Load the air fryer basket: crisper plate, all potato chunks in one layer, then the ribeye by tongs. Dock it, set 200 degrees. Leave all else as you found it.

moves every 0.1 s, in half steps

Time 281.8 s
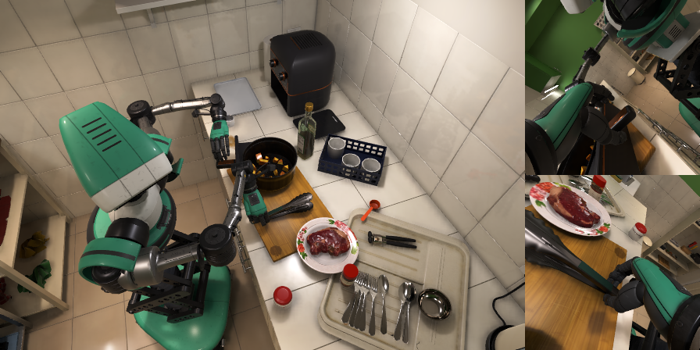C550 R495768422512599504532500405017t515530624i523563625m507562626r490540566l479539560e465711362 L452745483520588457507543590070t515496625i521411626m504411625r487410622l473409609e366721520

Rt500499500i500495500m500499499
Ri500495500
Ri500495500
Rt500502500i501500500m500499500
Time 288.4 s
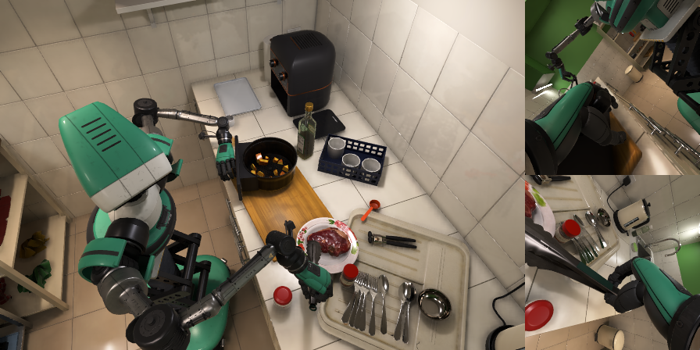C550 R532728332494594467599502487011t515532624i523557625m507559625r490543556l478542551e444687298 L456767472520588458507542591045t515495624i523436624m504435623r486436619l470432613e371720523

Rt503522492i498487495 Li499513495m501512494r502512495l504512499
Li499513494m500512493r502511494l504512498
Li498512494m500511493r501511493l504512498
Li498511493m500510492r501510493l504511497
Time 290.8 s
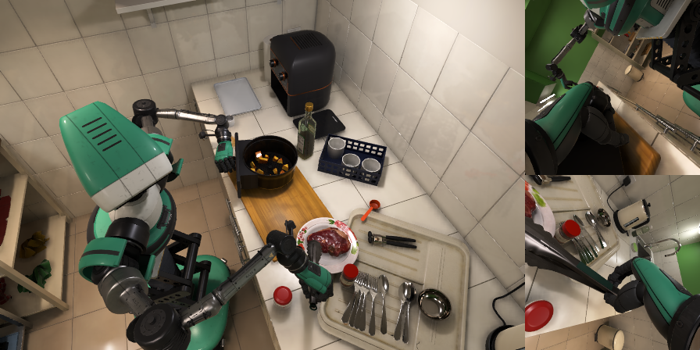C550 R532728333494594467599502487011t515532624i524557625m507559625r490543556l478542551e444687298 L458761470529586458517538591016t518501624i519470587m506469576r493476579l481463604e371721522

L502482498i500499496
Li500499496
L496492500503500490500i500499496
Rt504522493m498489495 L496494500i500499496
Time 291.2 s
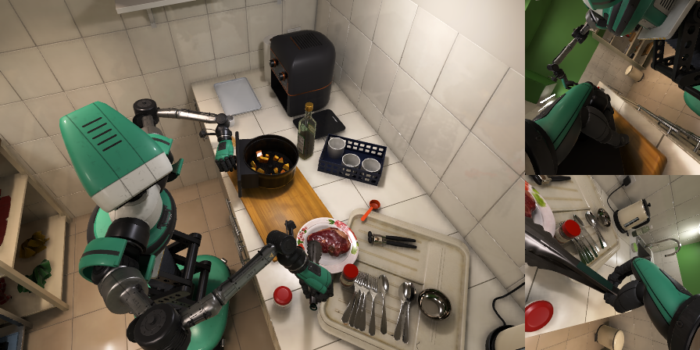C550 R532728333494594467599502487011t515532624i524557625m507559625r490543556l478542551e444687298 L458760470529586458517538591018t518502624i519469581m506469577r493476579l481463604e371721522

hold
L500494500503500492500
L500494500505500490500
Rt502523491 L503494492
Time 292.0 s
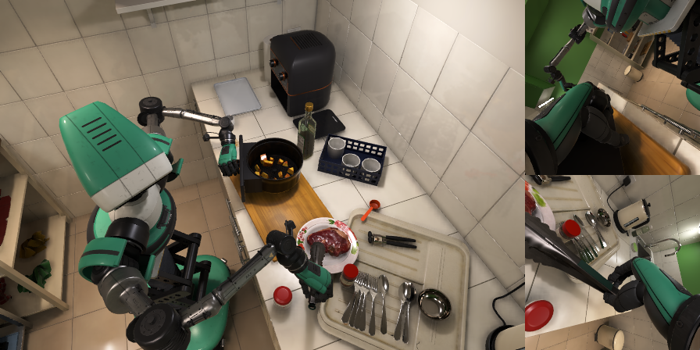C550 R532728333494594467599502487010t517532624i524557625m506558624r490543556l478542551e444687298 L464760462530586458522536591018t518502624i519468579m506469577r493476579l481463604e379720525

L541492441503508492500
L540496443503508492500
L534502447503508490500
R498498500502500500500 L527512456503506490500
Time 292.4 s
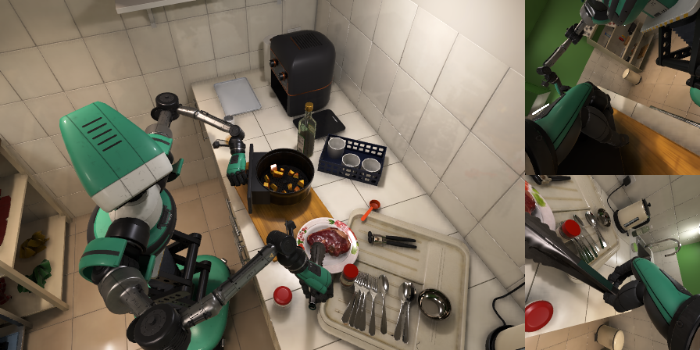C550 R532728333494594467599502487010t517532624i524557625m506558624r490543556l478542551e444687298 L473760450528586457528536589018t518502624i519468579m506469577r493476579l481463604e396717528

Rt501523492 L517522467503504492500
L508526479501502492500
R496498498 L501522492
L498512500
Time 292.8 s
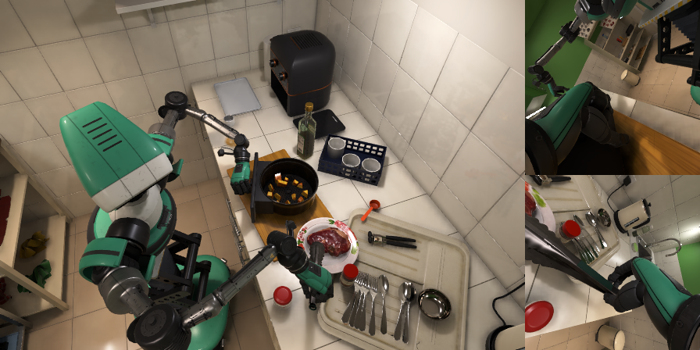C550 R532728333494594467599502487011t516532624i523557625m506558624r490543556l478542551e444687298 L475766445527586457530535589017t518501624i519468579m506469577r493475579l481463604e403717528

hold
L498502500t501501500
Lt503501500i500500499
Li500500498
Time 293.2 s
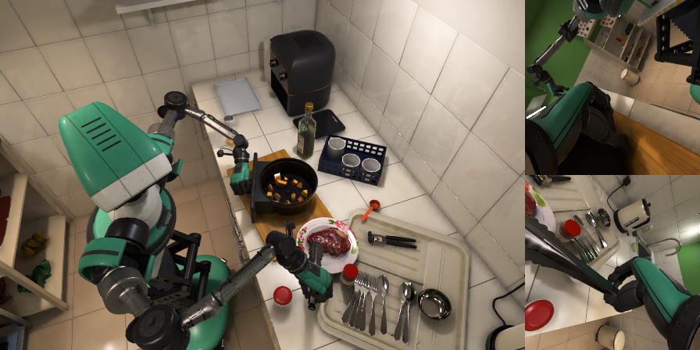C550 R532728332494594467599502487011t516532624i523557625m506558624r490543556l478542551e444687298 L475767445528586457530534589016t516500624i519468578m506469577r493475579l481463604e403717528

L502506498498500500500t502500500i500500499m500500498r500501496
Lt500501500i500500501m500500499r500501500
Lt500501500m500499500r500499500l500499500
Lt501502500i500499502m500498500r499499500l499498501
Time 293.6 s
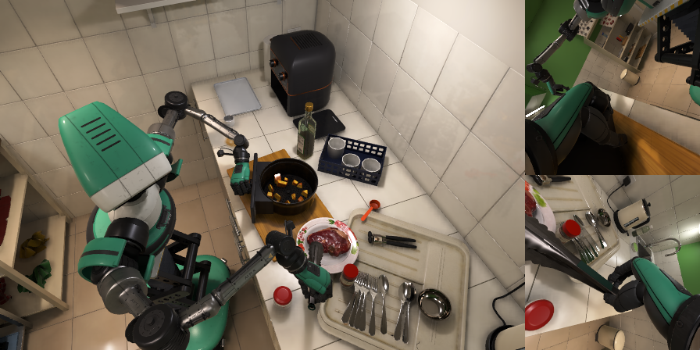C550 R532728333494594467599502487011t516532624i523557625m506558624r490543556l478542551e444687298 L475767445527586458529535589016t515500624i519468579m507469578r493475581l481463604e403716528

Lt501504500m500498500r499498500
Lt501505500i501498505m499497503r499497502l499497501
Rt501523491m500491495 Lt501510499i502480533m498478531r496476526l495484504
Lt502511499i502448544m498454543r495460534l495478504
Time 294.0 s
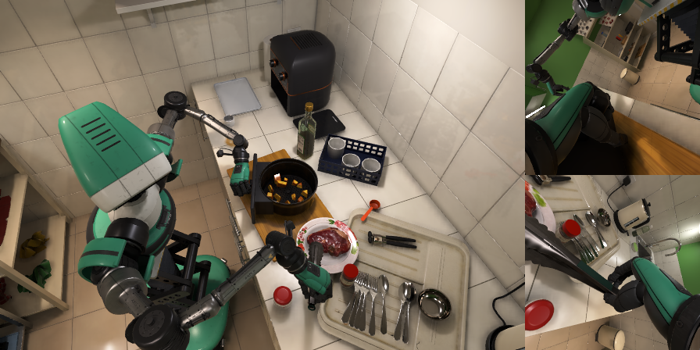C550 R532728332494594467599502487011t516532624i523557625m506558624r490543556l478542551e444687298 L475767445528586458529534589022t515501625i520464592m506464589r491468591l478457607e403716528

Lt503513497i501449533m499454534r495450529l495471504
L500506502t502512497i500467511m500472513r499466513l497476501
Lt503510497i500490501m500484504r501481505l499482501
Lt503507498i500497500r501488501l500480499
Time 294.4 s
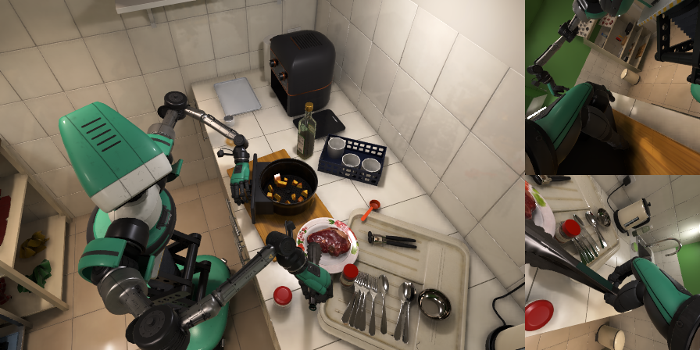C550 R532728332494594467599502487011t515532624i524557625m506559624r490543556l478542551e444687298 L475766445528586457530534589079t513510623i521414625m505418624r487419621l473424610e403717528

Lt504505498i500498500m499493501l500485498
Lt504504499i500498500
L496498506t505502499r500498500l500497499
L491480515t505501500
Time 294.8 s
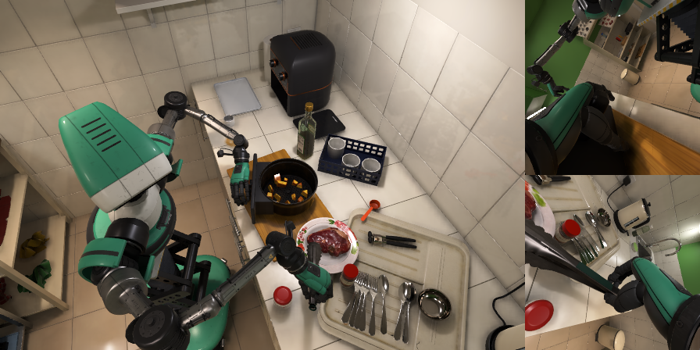C550 R532728332494594467599502487011t515532624i524557625m506559624r490543556l478542551e444687298 L475766445528586457530534589085t515512623i521412625m504411625r488411621l473412610e402717528

L484458525t504499500
L480440532t499497501e458508497
L478434532t497496501e458512497
L478432532t497496501i500499500e462512497
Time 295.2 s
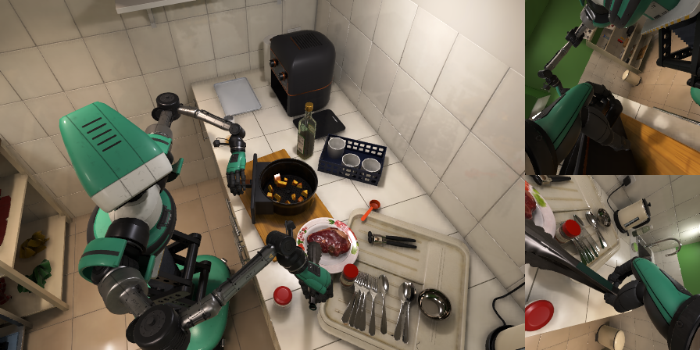C550 R532728332494594467599502487011t515532624i524557625m506559624r490543556l478542551e444688298 L471755451528586457530535589083t517509623i521411625m504411625r488411621l473409609e394718528

L480438532t498495501
L484450527t499495501
Rt502522492i497486494m500490496 L489466519t500495500
L495484508t500495500
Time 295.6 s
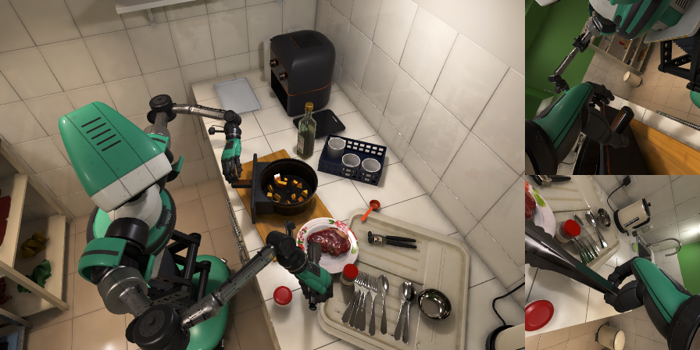C550 R532728332494594467599502487011t515532624i523557625m507559624r490543556l478542551e444687298 L468744457528586457530535589077t515503624i521411625m504411625r488411621l473409609e388719527

Lt500496500
L500500498t500496500
Lt500496500
Lt500496500
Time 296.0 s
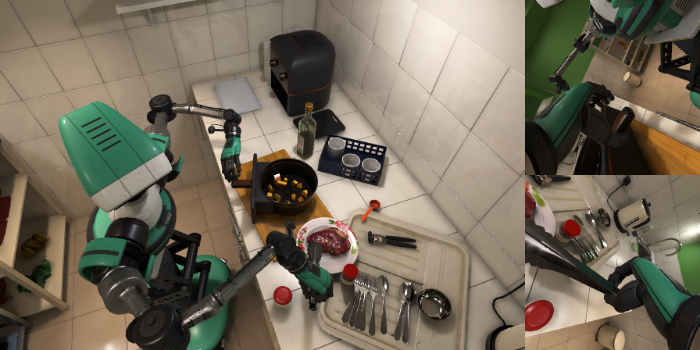C550 R532728332494594467599502487011t515532624i523557625m507559624r490543556l478542551e444687298 L468744457528586456530535589071t515497624i521411625m504411625r488411621l473409609e388719527

L500498500t500497500i500503500m500502500r500503500l500502501
L508490499504496504500t500493500i500509500m500508500r500508500l500508501
L520480498509492509500t500488500i500513500m500512500r500512500l500511500
L534468497513486515500t500487500i500513500m500512500r500512500l500510499
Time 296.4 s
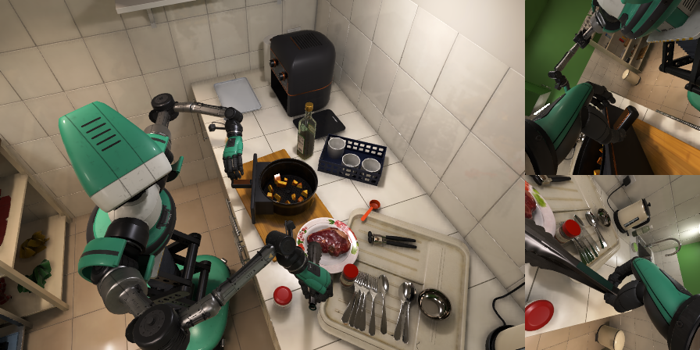C550 R532728332494594467599502487011t515532624i523557625m507559624r490543556l478542551e444687298 L470741457525589461525533591052t515488624i521422625m504421625r488420621l473420609e391718528

L544458498518482519500t500488500i500512500m500512500r500512500l500509499
L550452498520478520500t500490500i500512500m500511500r500512500l500512500
L552452498522476520500t500491500i500512500m500511500r500512500l500513500
L554458496522476520500t500490500i500510500m500511500r500510500l500511500
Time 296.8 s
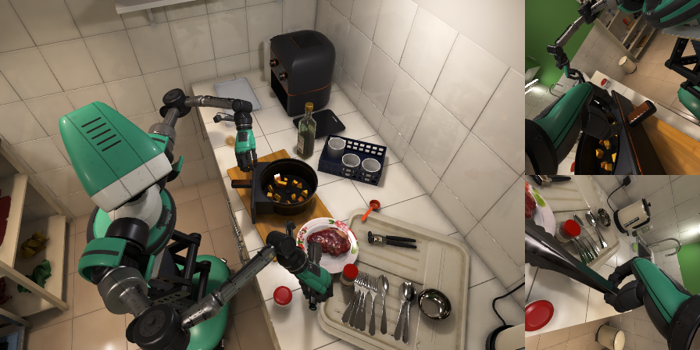C550 R532728332494594467599502487011t515532624i523557625m507559624r490543556l478542551e444687298 L481732457516596478505522597024t515475624i521437625m504435625r488436622l473434609e405713528

L556464494520474520500t500490500i500505500m500505500r500505500l500505500
L557472491520472519500t500497500i500501500m501500500r500503500l500502500
L557480491519472517500t500494498i499505499m500502499l500501500
L557490491519470515500t500499500i500501500m500501500
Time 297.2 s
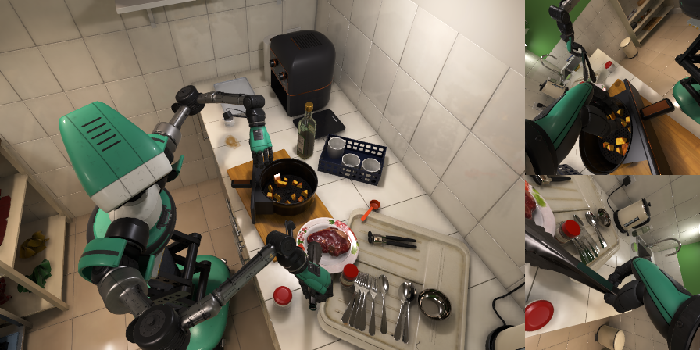C550 R532728332494594467599502487011t515532624i523557625m507559624r490543556l478542551e444687298 L493727456504600493483508598011t515467624i521442625m504439625r488440622l472438609e421707524

L557500489519468513500t500496499i500502499
L559506487517468513500t501486496i500506498m500503499e552470472
L559508487517468511500t500499500i500499500m500501500e552470470
L561508485517466509500t500495499i500502500m500502500
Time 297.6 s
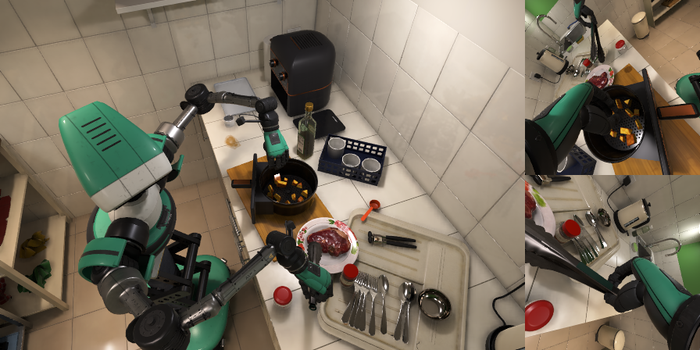C550 R532728332494594467599502487011t515532624i523557625m507559624r490543556l478542551e444687298 L505728454494600505460493592003t516461622i521444624m504441625r488440622l472438609e432701519

L561510481515466507500t499507503i500495502m500499501
L563510479512464505500i500497501
L563510479512464503500
L562510477512464501500
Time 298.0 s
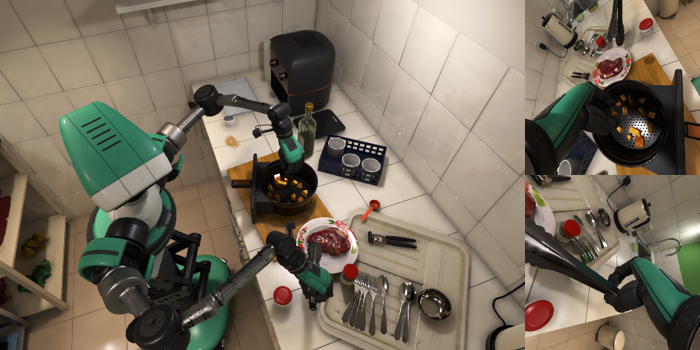C550 R532728332494594467599502487011t515532624i523557625m507559624r490543556l478542551e444687298 L518729450487598512439483577010t515466625i521441625m504441625r488440622l472438609e443697511

L562510475510462501500e539476457
L562510473508462499500
L562508473508462495500
L560512471506462494500
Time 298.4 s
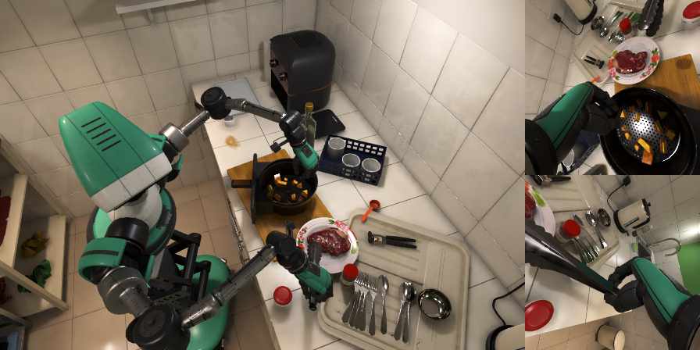C550 R532728332494594467599502487011t515532624i523557625m507559624r490543556l478542551e444687298 L532731445484598513420479556010t515466625i521441625m504440625r488440622l472438609e452693501

L560512469504462494500
L559516465503462492500
L559522463501462490500e530492447
L557534463499464488500e528496450
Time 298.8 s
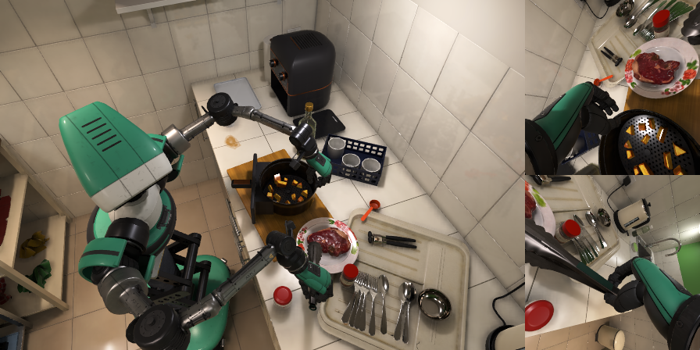C550 R532728332494594467599502487011t515532624i523557625m507559624r490543556l478542551e444687298 L544735437485598510407483531010t515466625i521441625m504440625r488440622l472438609e459691490

L555544463497464488500
L555556461497464486500
L553570460495464484500
L549572462495466484500
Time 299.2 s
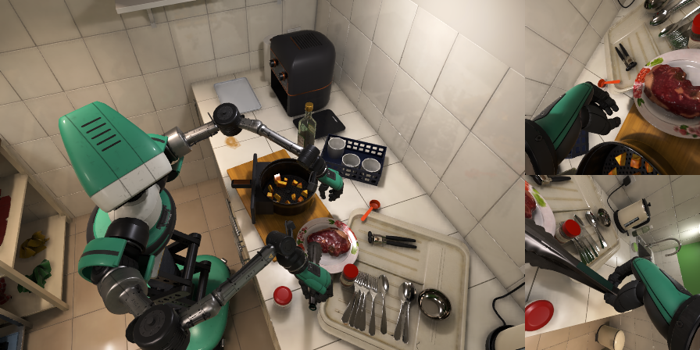C550 R532728332494594467599502487011t515532624i523557625m507559624r490543556l478542551e444687298 L556747428493600504400493506010t515466625i521441625m504440625r488440622l472438609e465694479

L543568464495470486500
L534554471495476488500
L524540480495484490500
L513522491498492494500
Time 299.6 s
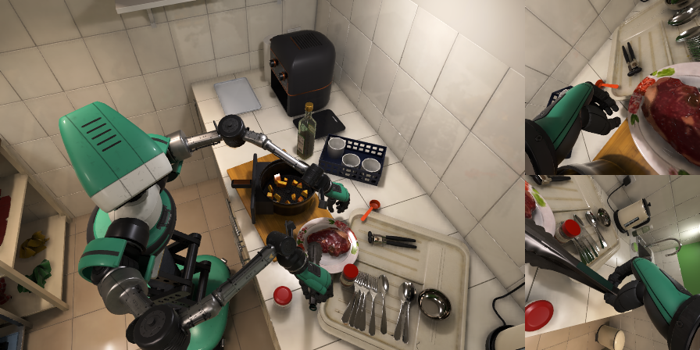C550 R532728332494594467599502487011t515532624i523557625m507559624r490543556l478542551e444687298 L564757423499600500400499491010t515466625i521441625m504440625r488440622l472438609e469700470

hold
hold
hold
hold
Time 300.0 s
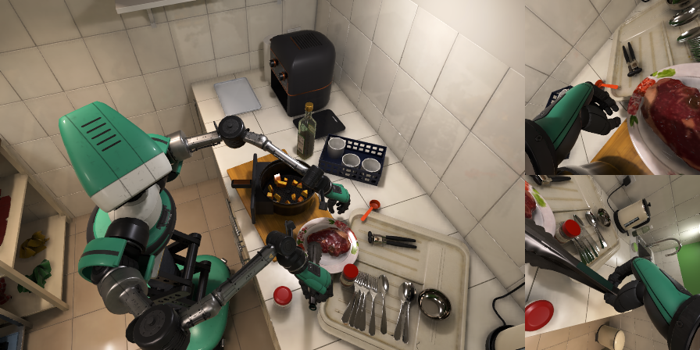C550 R532728332494594467599502487011t515532624i523557625m507559624r490543556l478542551e444687298 L564757423500600500400500490010t515466625i521441625m504440625r488440622l472438609e469701469

R501516508498502500500 L501516510
R499534514t503522492i498487494m498491496 L501530518e501508508
R499548516498502498500 L501542518e500508506
R501548512 L501540510500498500500e502514502
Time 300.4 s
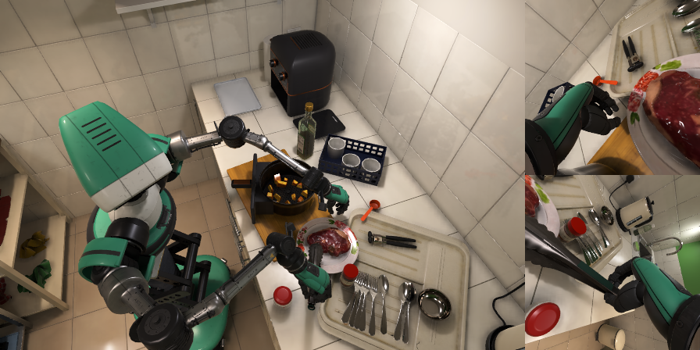C550 R532736335494594466599501485011t515532624i523557624m506559624r490543556l478542551e445689299 L564764426500600500400500490010t515466625i521441625m504440625r488440622l472438609e469702470

R502536520 L498538502e504516498
R502522530 L498530496
R505510538 L498516496
R505508540
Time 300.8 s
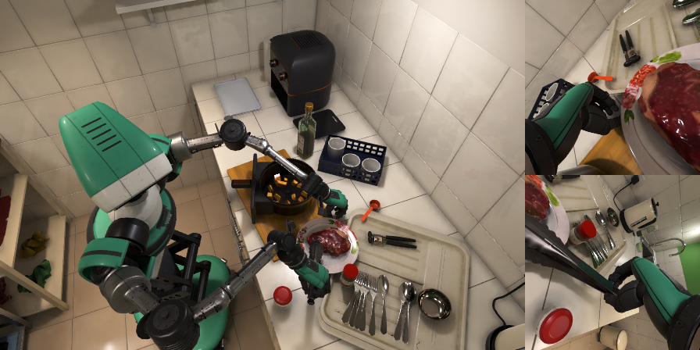C550 R533740341494594466599501485011t515532624i523557624m506558624r490543556l478542551e449690302 L564769425500600500401500490010t515466625i521441625m504440625r488440622l472438609e470705470

R505504540
R505502542
R505502542e519492533
R505502540
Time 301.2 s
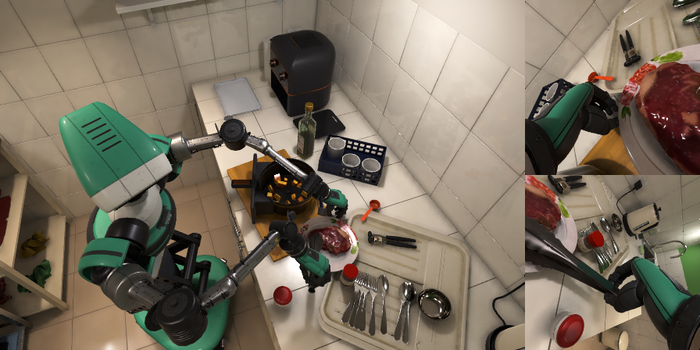C550 R534741349494594466599501485011t515532624i522557624m506559624r490543556l478542551e452690308 L564769425500600500401500490010t515466625i521441625m504440625r488440622l472438609e470705470

R507498538
R505498534
R502500522
hold
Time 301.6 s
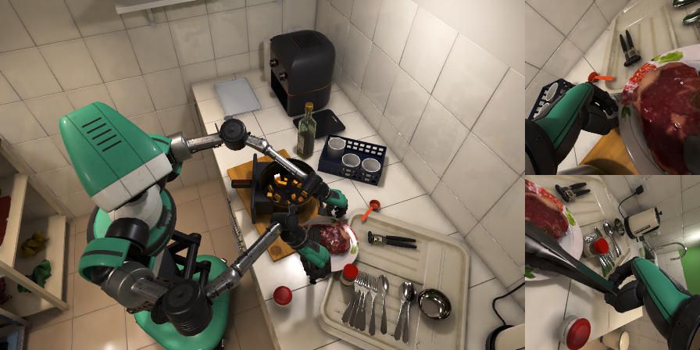C550 R535741355494594466599501485011t514532624i522557624m506559624r490543556l478542551e455690313 L564769425500600500401500490010t514466625i521441625m504440625r488440622l472438609e470705470

R500500502 Lt501500499
hold
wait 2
R501496516 Lt501502501
R503494532500502500500
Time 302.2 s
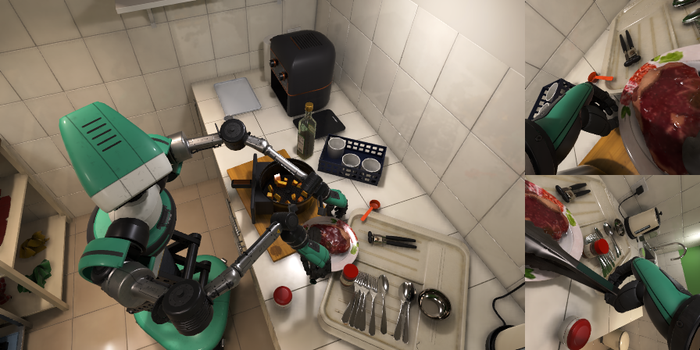C550 R535741355494594466599501485011t514532624i522557624m506559624r490543556l478542551e455690313 L564769425500600500401500490009t515465623i521441625m504440625r488440622l472438609e470705470

R503494542
R506494544
R505492540500500498500
R505492534
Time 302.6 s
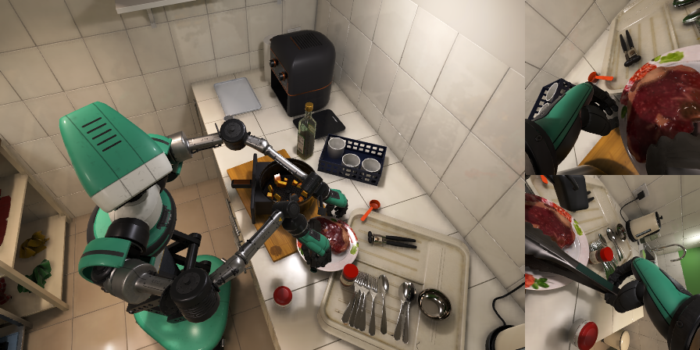C550 R536740365494594465599501485011t514533624i523557624m506559624r490543556l478542551e458690320 L564769425500600500401500490010t515465624i521441625m504440625r488440622l472438609e470705470

R504494520
Lt502502501
R500500502
hold
hold
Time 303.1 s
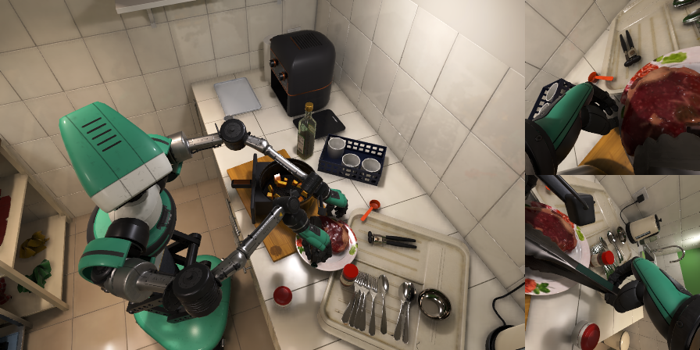C550 R537739367494594465599500485011t514533624i522557624m506559624r490543556l478542551e459690323 L564769425500600500401500490009t514465624i521441625m504440625r488440622l472438609e470705470

R493506483504502498500e492496481
R487512461506502498500e485498459 Lt503503501
R485510443508502497500e477502444
R487506435506502498500e475504444
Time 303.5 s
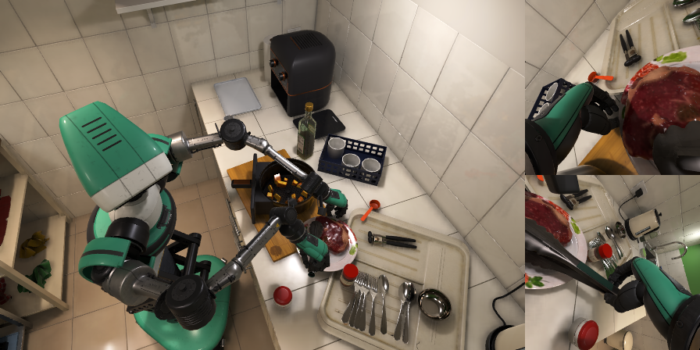C550 R535742359495595469599500483011t515532624i523557624m506559624r490543556l478542551e456689315 L564769426500600500401500490011t516466625i521441625m504440625r488440622l472438609e470705470

R488502429504502500500 Lt501502500
R494498428504500500500
R509490431 Lt501501500
R525484438 Lt501500500
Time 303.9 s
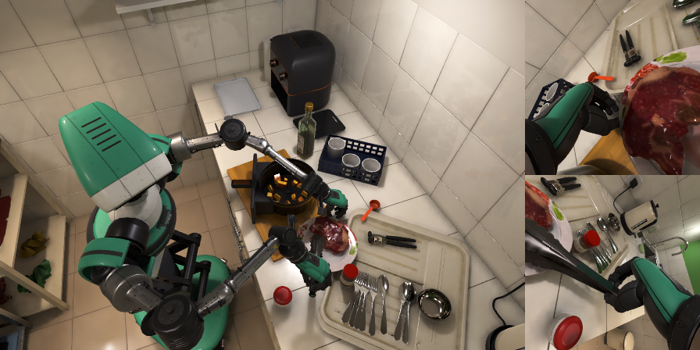C550 R535741344496595471599499483011t515532624i523557624m506559624r490543556l478542551e451691304 L564769425500600500401500490012t516467625i521441625m504440625r488440622l472438609e470705470

R542488448
R553494462502502500500e511506513
R552498476e514502521
R543500487502500498500 Lt500499500
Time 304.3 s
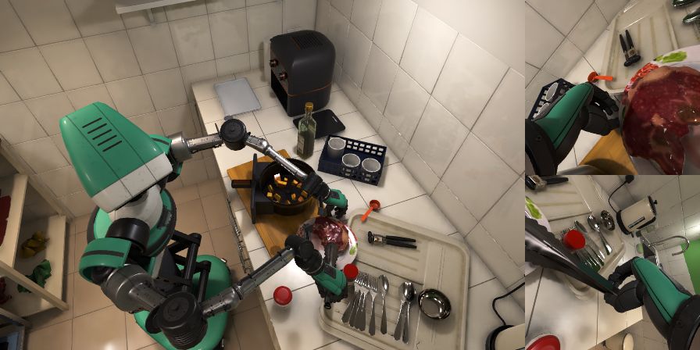C550 R546740337495596471598500483011t515532624i523557624m506559624r490543556l478542551e452692306 L564769425500600500401500490011t516467625i521441625m504440625r488440622l472438609e470705470

R524498494
R506500498 Lt500499499
hold
hold
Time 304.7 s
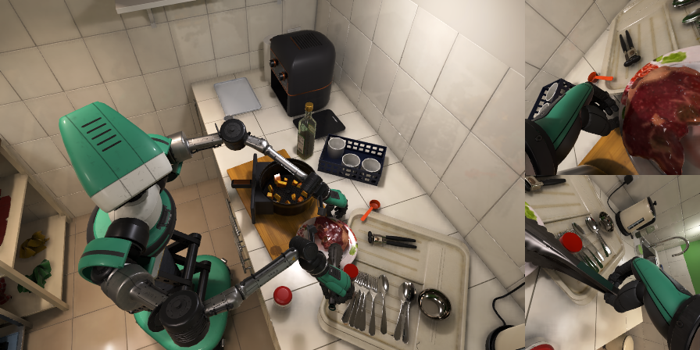C550 R548740336496596472598499483011t515532624i523557624m506559624r490543556l478542551e453693308 L564769425500600500401500490010t515466624i521441625m504440625r488440622l472438609e470705470

hold
hold
R500510502502498502500
R500520506502494506500 Lt499500501
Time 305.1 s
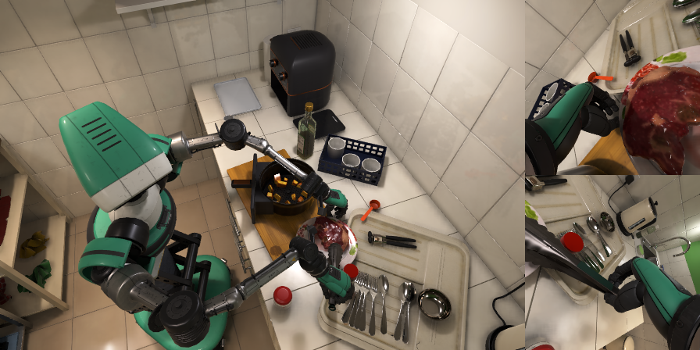C550 R548742337495596472599501484011t515532624i523557624m506559624r490543556l478542551e454693308 L564769425500600500401500490010t515466624i521441625m504440625r488440622l472438609e470705470

R501522508
R501518510
R501514516502500500500
R502510522504500500500
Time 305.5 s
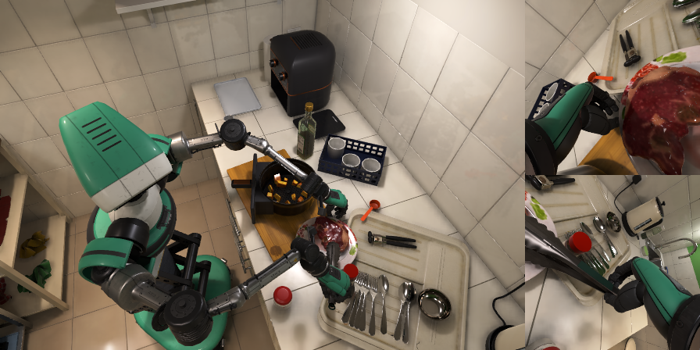C550 R548745339494596473599502485010t515532624i523557624m506559624r490543556l478542551e455695309 L564769425500600500401500490010t515466625i521441625m504440625r488440622l472438609e470705470

R504508526506500500500
R504508528506500498500
R505508532506500498500
R505508534506500500500
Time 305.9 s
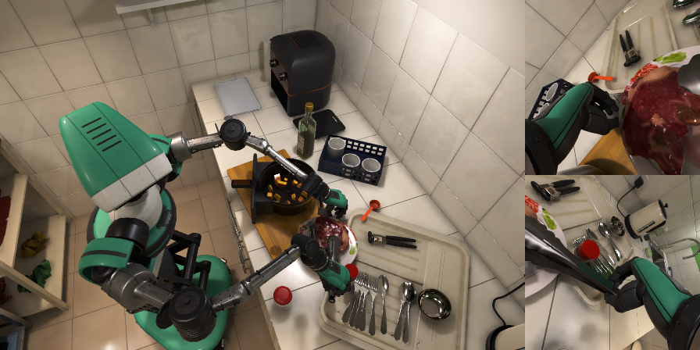C550 R549747345495597477599502485010t515532624i522557624m506559624r490543556l478542551e457696311 L564769425500600500401500490010t514466625i521441625m504440625r488440622l472438609e470705470

R505506536
R505504536504500500500 Lt501500500
R502502526e507496515
hold
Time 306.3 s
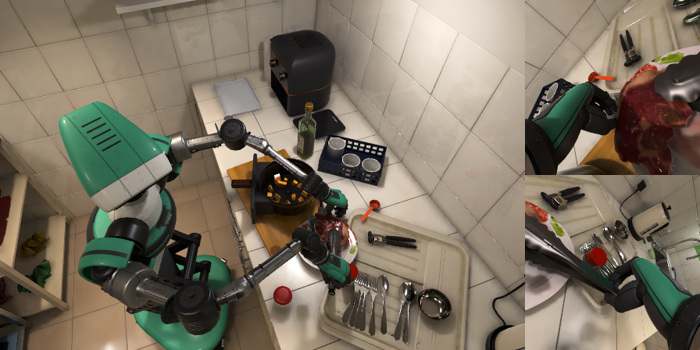C550 R550748351495598479599502485010t515532624i522557624m506559624r490543556l478542551e458697315 L564769426500600500401500490010t513466625i521441625m504440625r488440622l472438609e470705470

Lt503500499
hold
hold
hold
R498506502504500500500 Lt503501501
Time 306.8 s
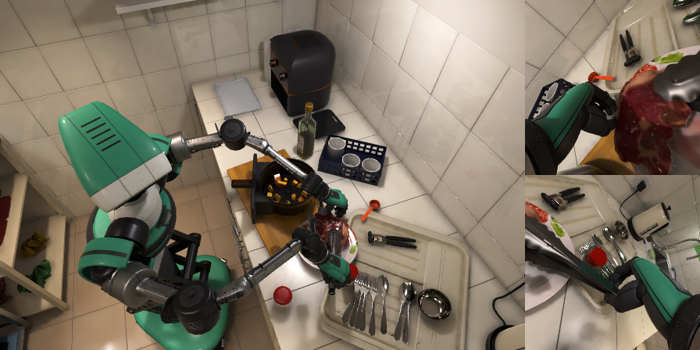C550 R550748351495598479599502485010t515532624i522557624m506559624r490543556l478542551e458696315 L564769426500600500401500490010t514465623i521441625m504440625r488440622l472438609e470705470

R496512504506500498500t502523492m500491497 Lt504501501
R497516508508500497500
R497514514508500499500
R500510520506498500500 Lt504501501
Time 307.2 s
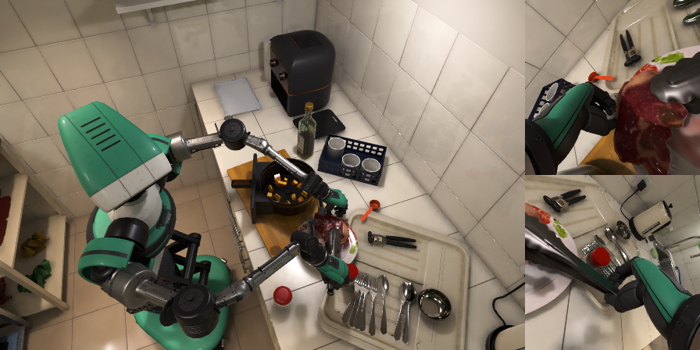C550 R550751352496599483599502485010t514532624i522557624m506558624r490543556l478542551e458698313 L564769426500600500401500490010t514466624i521441625m504440625r488440622l472438609e470705470

R500506522504498500500
R499504518
Lt505500500
hold
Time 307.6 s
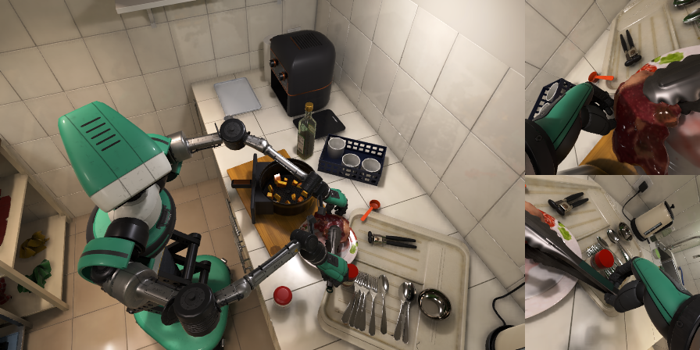C550 R550752354496599485599502485010t514532624i522557624m506558624r490543556l478542551e459698314 L564769426500600500401500490010t514466624i521441625m504440625r488440622l472438609e470705470

hold
R498492498496500500500 Lt506500500
R497484488492500503500
R495478482488500503500
R494476478486500503500
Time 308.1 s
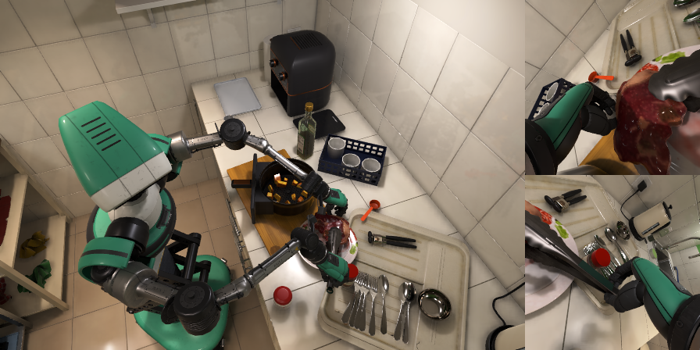C550 R549749352495598480599502484010t515532624i522557624m506558624r490543556l478542551e458697315 L564769426500600500401500490010t516466624i521441625m504440625r488440622l472438609e470705470

R494472476486498503500
R492472477488498503500
R481474483490496503500 Lt501500500
R465476493492494505500e485478483 Lt499500500
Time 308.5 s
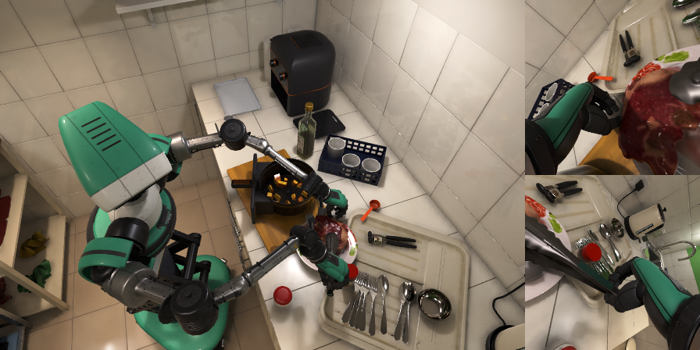C550 R547744348493595471599502486011t515532624i523557624m506558624r490543556l478542551e457694314 L564769425500600500401500490010t519466624i521441625m504440625r488440622l472438609e470705470

R452480506494494504500e485476483 Lt498500500
R445480518494496504500 Lt496500500
R449486534494496504500
R457492544494498502500
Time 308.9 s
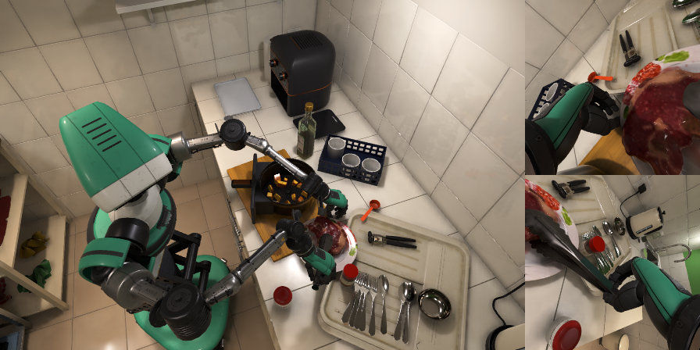C550 R537740351492594466599504489010t518532624i522558624m506557624r490543556l478542551e454690311 L564769425500600500401500490010t516466624i521441625m504440625r488440622l472438609e470705470

R476500546t497523491m500494497
R493506539
R500506526i499487495m500495498
R501504512
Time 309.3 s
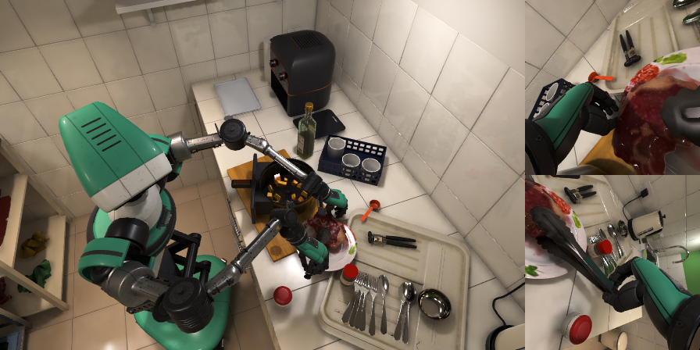C550 R534740358492593464599504488010t519532624i522558624m506556623r490543556l478542551e456689314 L564769426500600500401500490010t514465624i521441625m504440625r488440622l472438609e470705470

Rt495523491
Lt502500500
Lt503501500
hold
Rt494523491
Lt503501501
hold
Lt504501501
Rt493523490m500495498
hold
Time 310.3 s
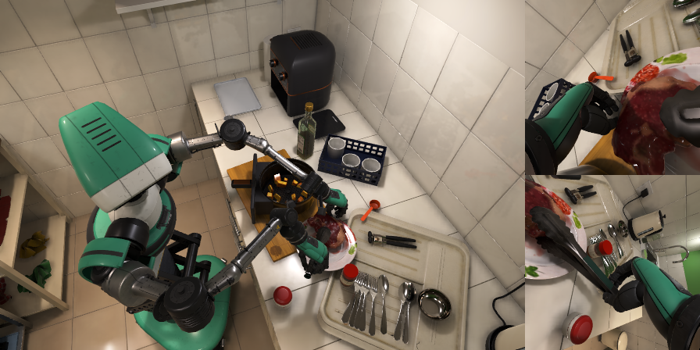C550 R534741358492593465599504488010t518532624i522558625m506556624r490543556l478542551e456689314 L564769426500600500401500490010t514465625i521441625m504440625r488440622l472438609e470705470

hold
hold
Rt492523491 Lt504501500
hold
hold
Lt504502500
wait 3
Rt491523491i499487496
hold
Lt503501501
